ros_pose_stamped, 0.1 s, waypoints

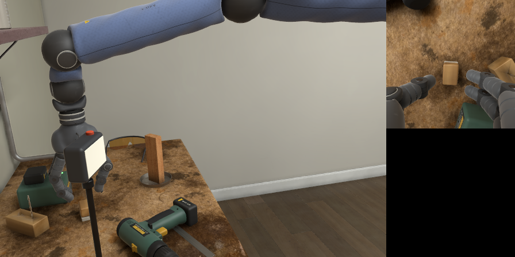R 1031 -252 981, 0 1 -100, 88 48 0, 53, tips 0 -38 176, 15 37 178, -15 37 178. Camera 647 535 1393, 11 -95 -31, -99 -10 -5
pose: {position: {x: 1.0311, y: -0.2522, z: 0.9809}, orientation: {x: -0.511, y: -0.860, z: -0.002, w: 0.002}}
gripper: {position: 0.0526}
thumb: {thumb_x: 0.0000, thumb_y: -0.0378, thumb_z: 0.1764}
index: {index_x: 0.0152, index_y: 0.0371, index_z: 0.1779}
middle: {middle_x: -0.0152, middle_y: 0.0374, middle_z: 0.1776}

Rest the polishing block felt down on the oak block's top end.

pose: {position: {x: 1.0319, y: -0.2529, z: 0.9455}, orientation: {x: -0.513, y: -0.858, z: -0.007, w: 0.003}}
gripper: {position: 0.0535}
thumb: {thumb_x: 0.0000, thumb_y: -0.0388, thumb_z: 0.1764}
index: {index_x: 0.0152, index_y: 0.0371, index_z: 0.1789}
middle: {middle_x: -0.0152, middle_y: 0.0374, middle_z: 0.1786}
